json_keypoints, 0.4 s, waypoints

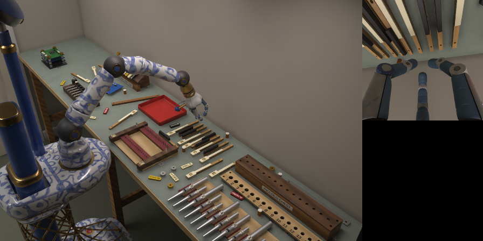R 687 -138 106, 36 -14 -92, 67 73 15, 24, tips 0 -20 146, 17 10 146, -17 10 146. Base. Camera -315 -1337 1153, 49 66 -57, 80 -60 -2
{"arm": {"points": [643.8, -121.0, 216.2, 672.8, -154.1, 102.4, 702.2, -122.0, 109.0], "thumb": [0.0, -19.8, 146.1], "index": [17.4, 10.3, 146.5], "middle": [-17.3, 10.2, 146.5]}, "base": [0.0, 0.0, 0.000]}

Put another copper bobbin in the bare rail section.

{"arm": {"points": [694.2, -221.6, 204.0, 723.5, -254.1, 90.1, 755.8, -225.6, 98.8], "thumb": [0.0, -19.2, 146.1], "index": [16.8, 9.6, 146.6], "middle": [-17.3, 10.3, 146.4]}, "base": [0.0, 0.1, 0.000]}
